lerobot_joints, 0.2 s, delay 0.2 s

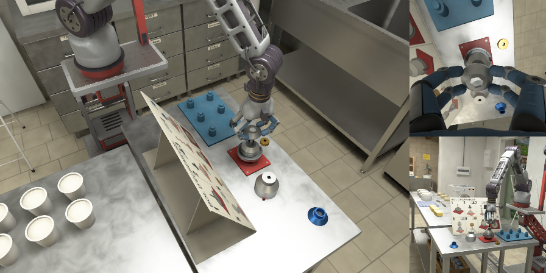R joints -32 45 96 0 38 -46, 692 314 989, 0 0 -100, 21 98 0, 40, tips 19 -30 131, 18 26 130, -18 26 130, -18 -29 131. Torso joints 559. Base. Camera 1150 -108 1657, -58 32 -75, 49 87 -1
{"j1.pos": -31.8, "j2.pos": 45.4, "j3.pos": 96.0, "j4.pos": 0.1, "j5.pos": 38.5, "j6.pos": -46.0, "grip.pos": 32, "thumb_x.pos": 18.6, "thumb_y.pos": -30.2, "thumb_z.pos": 130.9, "index_x.pos": 18.4, "index_y.pos": 26.2, "index_z.pos": 130.1, "middle_x.pos": -18.4, "middle_y.pos": 25.6, "middle_z.pos": 130.2, "ring_x.pos": -18.4, "ring_y.pos": -28.9, "ring_z.pos": 130.7, "t1.pos": 558.9, "forward.pos": 0.0, "left.pos": 0.0, "turn_left.pos": 0.0}

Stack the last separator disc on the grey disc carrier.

{"j1.pos": -32.2, "j2.pos": 46.9, "j3.pos": 95.5, "j4.pos": -1.0, "j5.pos": 37.7, "j6.pos": -43.8, "grip.pos": 20, "thumb_x.pos": 18.3, "thumb_y.pos": -28.0, "thumb_z.pos": 130.3, "index_x.pos": 18.4, "index_y.pos": 21.5, "index_z.pos": 128.6, "middle_x.pos": -18.4, "middle_y.pos": 21.2, "middle_z.pos": 128.7, "ring_x.pos": -18.4, "ring_y.pos": -22.9, "ring_z.pos": 128.7, "t1.pos": 558.9, "forward.pos": 0.0, "left.pos": -0.1, "turn_left.pos": 0.0}
